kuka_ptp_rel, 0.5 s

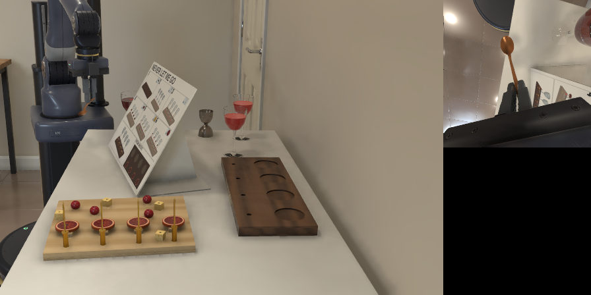R joints -5 24 86 0 71 -7, 485 41 978, 0 1 -100, -21 98 1, 7. Torso joints 442. Base. Camera 2107 -201 1348, -88 37 -31, 38 93 3

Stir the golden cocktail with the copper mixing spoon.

PTP_REL {A1 4.83, A2 -18.09, A3 12.03, A4 13.58, A5 -11.94, A6 -29.09}
GRIP(0.5)
